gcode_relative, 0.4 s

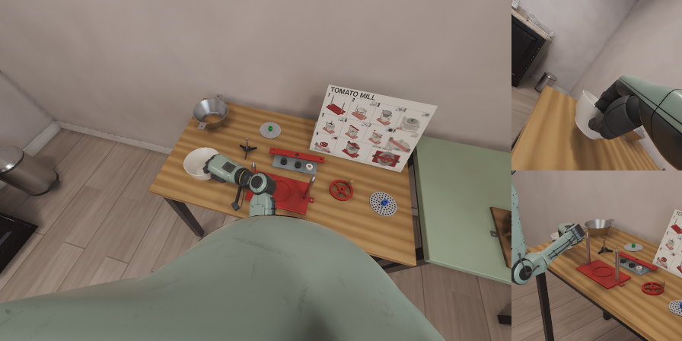R 489 281 108, 21 49 -85, 32 78 53, 0, tips 21 49 147, 27 70 150, 6 63 150, -16 67 145. Camera 97 15 861, 51 11 -85, 22 -98 0

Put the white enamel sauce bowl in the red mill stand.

G91 G1 X-0.4 Y0.1 Z8.6 A0.3 B-0.1 C0.0 S0.0
M100 (thumb) -0.1 6.4 -2.7
M100 (index) 0.3 -3.0 -1.3
M100 (middle) 0.0 -2.3 -1.5
M100 (ring) 0.4 -1.2 -0.2
